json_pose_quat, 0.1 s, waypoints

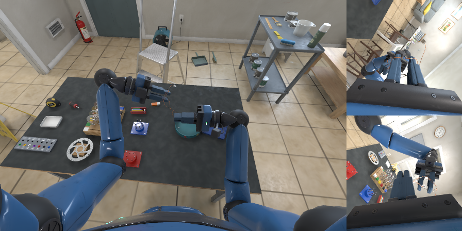R 441 -1 1169, 3 100 -4, 21 3 98, 2. L 519 45 1203, 0 -94 -35, 43 -31 85, 19. Base. Camera 104 3 1642, 59 2 -81, 4 -100 0
{"right": {"position": [0.441, -0.001, 1.169], "rotation": [0.062, -0.089, -0.715, -0.691], "gripper": 0.002}, "left": {"position": [0.519, 0.045, 1.203], "rotation": [0.558, 0.800, 0.181, -0.124], "gripper": 0.019}, "base": [0.000, 0.000, 0.000]}

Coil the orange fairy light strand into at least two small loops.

{"right": {"position": [0.442, -0.001, 1.169], "gripper": 0.000}, "left": {"position": [0.519, 0.046, 1.203], "rotation": [0.559, 0.801, 0.177, -0.122]}}
